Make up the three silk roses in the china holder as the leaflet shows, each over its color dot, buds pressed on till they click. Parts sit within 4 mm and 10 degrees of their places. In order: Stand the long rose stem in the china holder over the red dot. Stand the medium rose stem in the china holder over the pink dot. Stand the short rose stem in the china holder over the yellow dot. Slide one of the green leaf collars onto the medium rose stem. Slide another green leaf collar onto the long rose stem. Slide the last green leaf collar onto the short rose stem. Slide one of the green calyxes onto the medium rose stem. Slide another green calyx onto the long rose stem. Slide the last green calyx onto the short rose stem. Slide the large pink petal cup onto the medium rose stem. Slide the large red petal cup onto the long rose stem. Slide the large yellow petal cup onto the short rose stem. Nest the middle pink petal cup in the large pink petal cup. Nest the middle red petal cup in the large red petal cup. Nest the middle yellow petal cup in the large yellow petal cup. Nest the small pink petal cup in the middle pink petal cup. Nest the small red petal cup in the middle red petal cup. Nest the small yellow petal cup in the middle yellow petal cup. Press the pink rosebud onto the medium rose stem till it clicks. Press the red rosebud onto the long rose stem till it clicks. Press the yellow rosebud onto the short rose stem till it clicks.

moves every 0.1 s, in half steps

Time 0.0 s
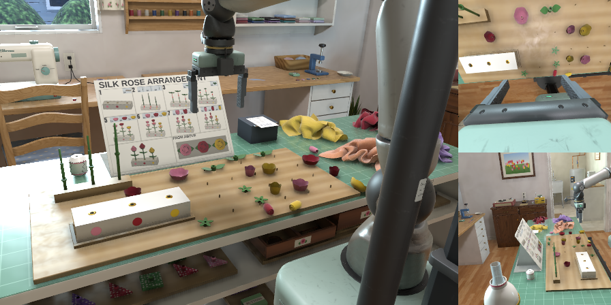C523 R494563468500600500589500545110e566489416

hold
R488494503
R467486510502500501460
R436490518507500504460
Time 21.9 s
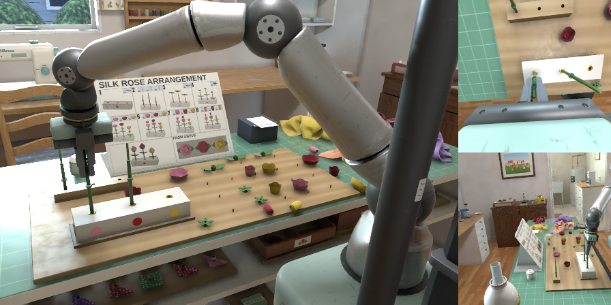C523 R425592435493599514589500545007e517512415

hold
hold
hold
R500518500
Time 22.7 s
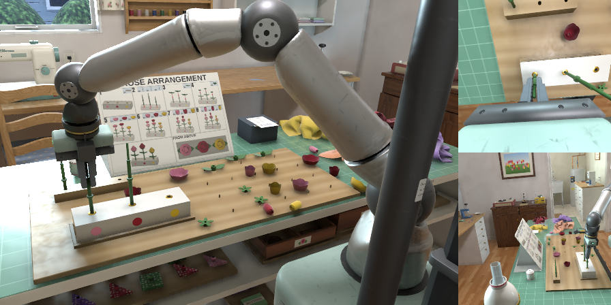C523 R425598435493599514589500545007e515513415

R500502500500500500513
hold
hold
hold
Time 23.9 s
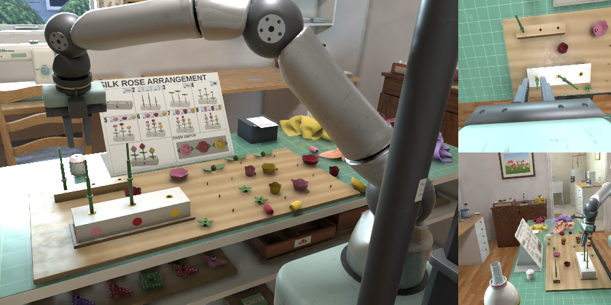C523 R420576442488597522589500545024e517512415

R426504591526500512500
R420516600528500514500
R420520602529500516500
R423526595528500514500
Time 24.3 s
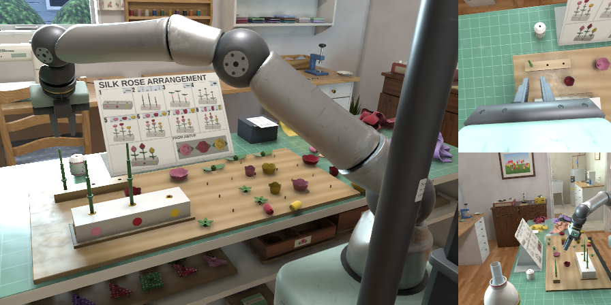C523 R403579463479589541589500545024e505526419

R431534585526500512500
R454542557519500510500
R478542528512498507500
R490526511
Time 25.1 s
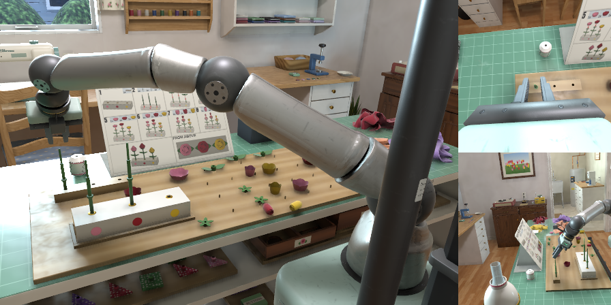C523 R394588473474582551589500546024e497538421

R500520500
R500540500
R498552500
R500552500
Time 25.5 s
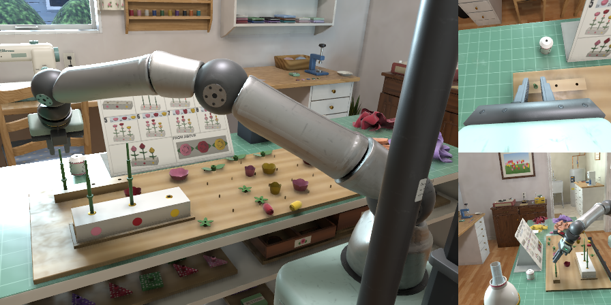C523 R394596474474582551589500546024e497539421

R500552500
R500550500
R500540500
R500526498500500500497
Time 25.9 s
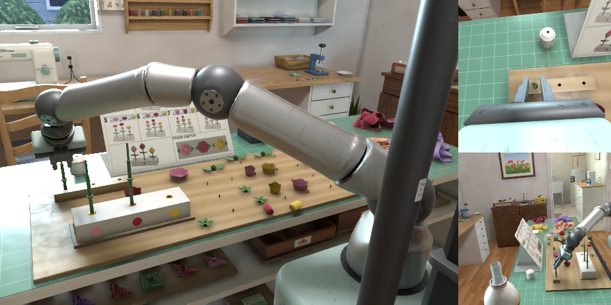C523 R394606474474582551589500546024e495541420

R500512498
hold
R500500500500500500497
hold
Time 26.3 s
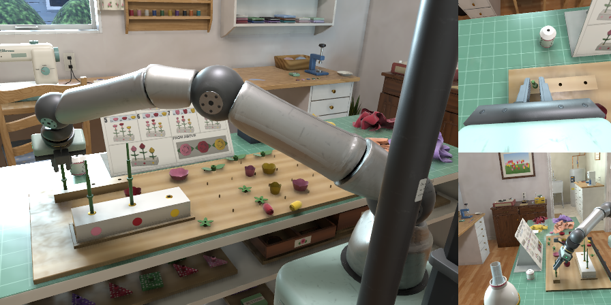C523 R394607473474582551589500546018e495541420

R500500500500500500497
hold
R500500500500500500497
hold
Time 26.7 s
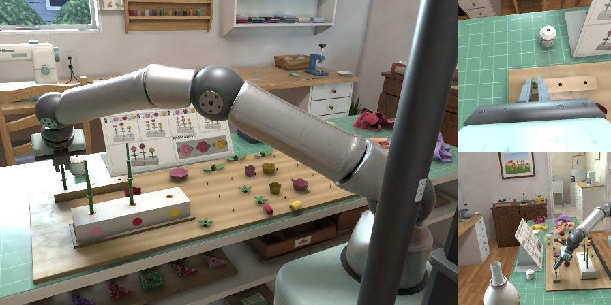C523 R394607473474582551589500546012e495541420

R500500500500500500497
hold
R500500500500500500497
hold
hold
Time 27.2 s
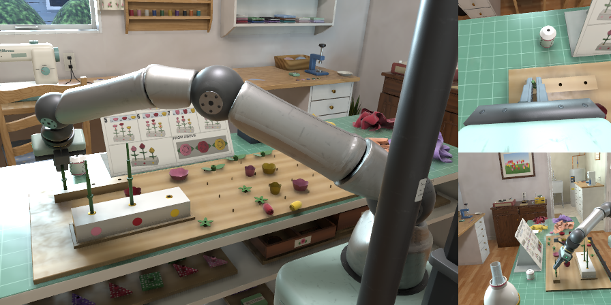C523 R394607473474582551589500546007e495541420

R500496500
R500476500
R502452500500502500500
R512438497500504500500
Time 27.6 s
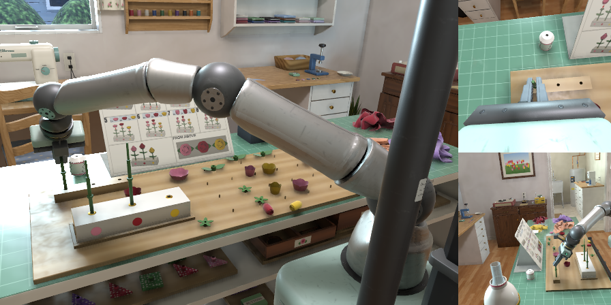C523 R394600473474582551589500545007e496540420

R527438493500506500500
R564448484500510500500
R599462477500514500500
R619472473500516500500
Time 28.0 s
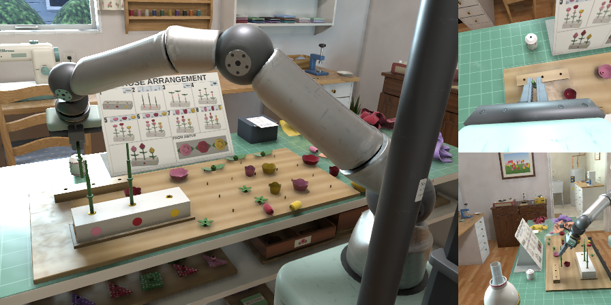C523 R411590469478582554593500537007e506523415

R623484472500516498500
R625488471500516498500
R625488471500518500500
R625488471500518498500
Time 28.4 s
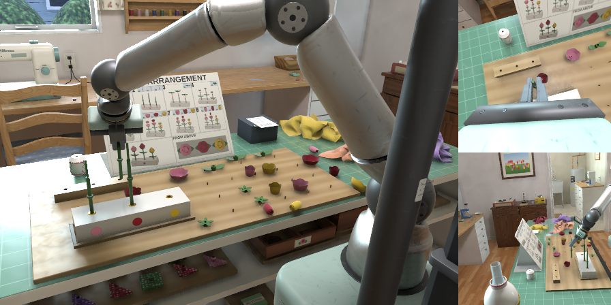C523 R438587463485581556597501526007e524505406

R622490470500518498500
R615500473500516498500
R603510474500516498500
R572526484500512498500
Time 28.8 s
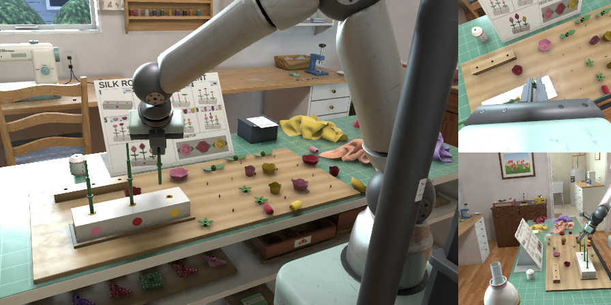C523 R462588457491582557599500515007e542495403

R539534490500508500500
R516524496
R506508499500502498500
hold
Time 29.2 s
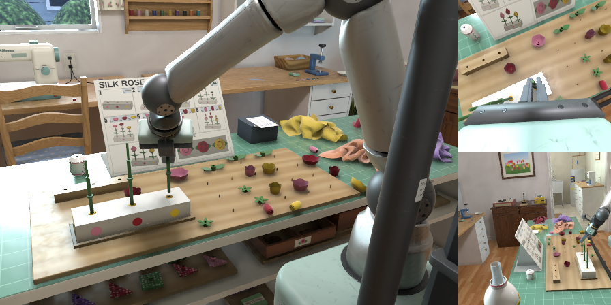C523 R465592457493582557599500512007e543495402

hold
R500508500
R498518500
R498520500
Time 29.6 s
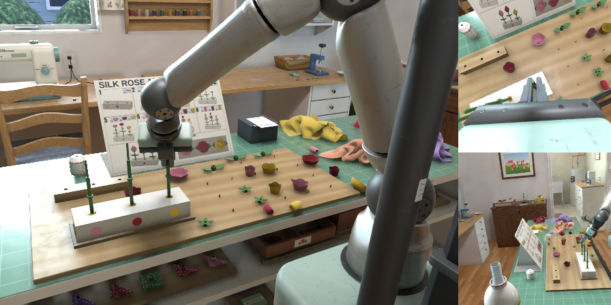C523 R465594457493582557599500512007e541496402

R500516500
R500514500
R500514500
hold
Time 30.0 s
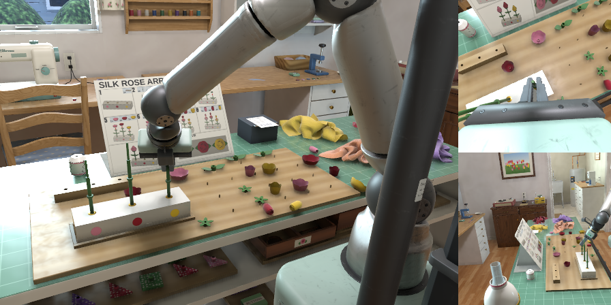C523 R465597457493582557599500512007e540496402

hold
hold
R500518500
R500534498
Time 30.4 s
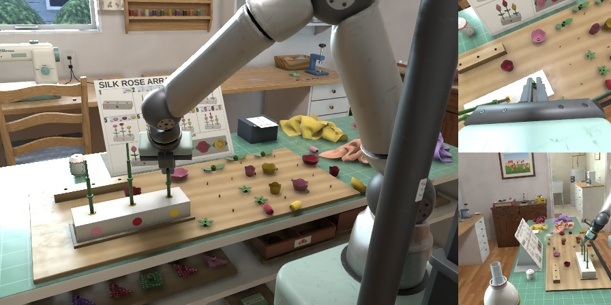C523 R465600457493582557599500512007e539497402

R500532500
R500518500
R500508500
R500502498500500500513
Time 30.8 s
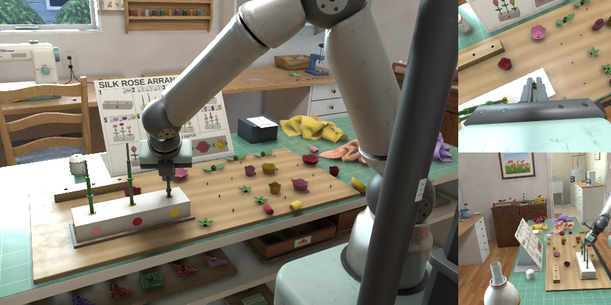C523 R465603457493582557599500512007e536498401

hold
hold
hold
R500496500
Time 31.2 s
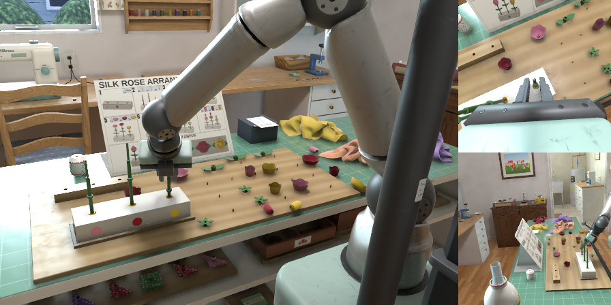C523 R465603456493582557599500512020e536498401

R500472500
R500444500
R500426500
R501422504498502500500
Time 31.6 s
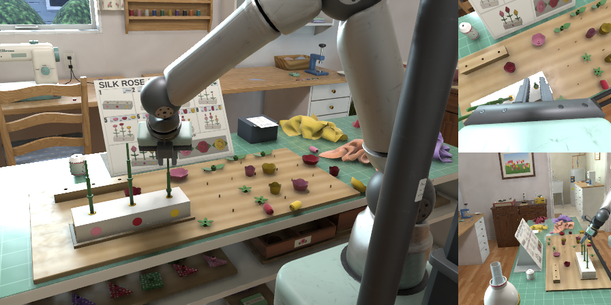C523 R465591456493582557599500512020e542495402

R508438515494510500500
R516462531489520499500
R525494558484534500500
R537520582480544501508
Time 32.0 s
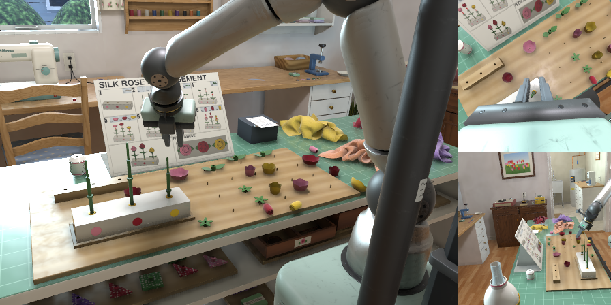C523 R469585466503587549600500492020e544494406

R540538593476546504500
R540544593477546506500
R540546593477546508500
R540546593478546510500
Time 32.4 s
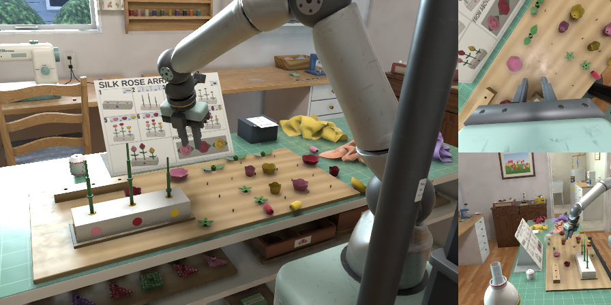C523 R478594487513595529591500458028e535499417

R538546594478548512500
R535546592479546514500
R533548593481546515500
R532548589483544516500
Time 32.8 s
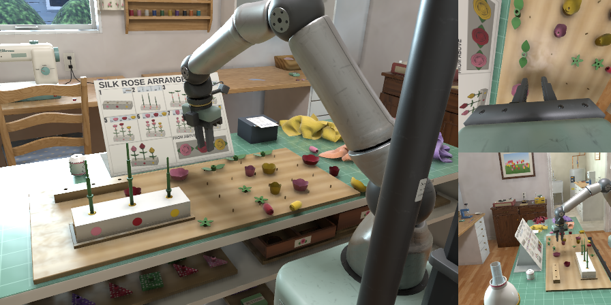C523 R486605507510599509570499428028e529507434

R528552580488540517500
R523552566489534515500
R513550542493526512500
R505544521498516507500
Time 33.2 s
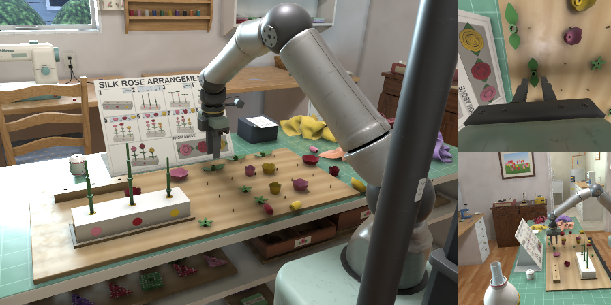C523 R490616519501600500551500414028e528515448

R504524507499506504500
R500508502500502502500
hold
hold
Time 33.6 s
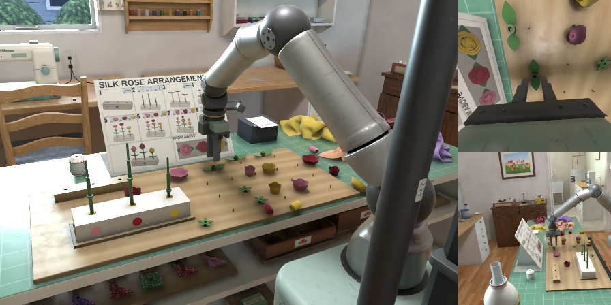C523 R490618520500600500550500413028e527517449

R502522500
R500544500
R498544500
R500530500500500500497
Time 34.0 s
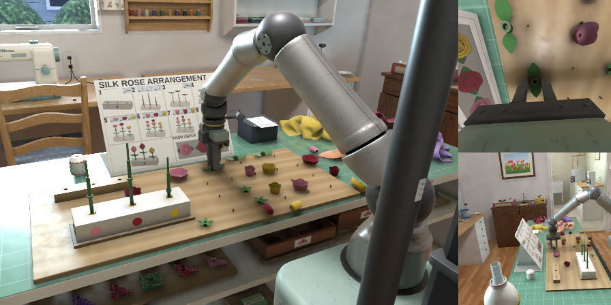C523 R490626520500600500550500413028e526519451

R500516500
R498506500500500500497
hold
R500500500500500500497
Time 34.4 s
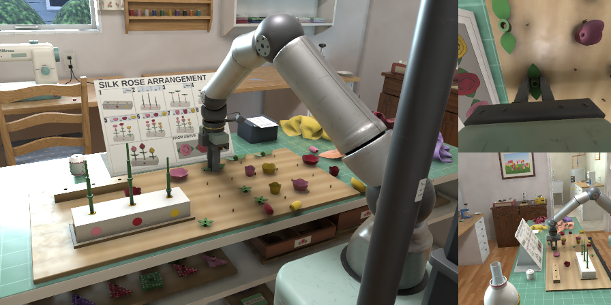C523 R490627520500600500550500413019e525520452

hold
R500498500500500500497
hold
R500500500500500500497
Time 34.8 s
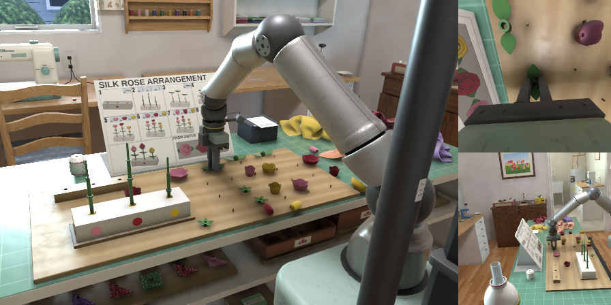C523 R490627520500600500550500413016e525520452

hold
R500496500500500500497
R500478498
R494454493
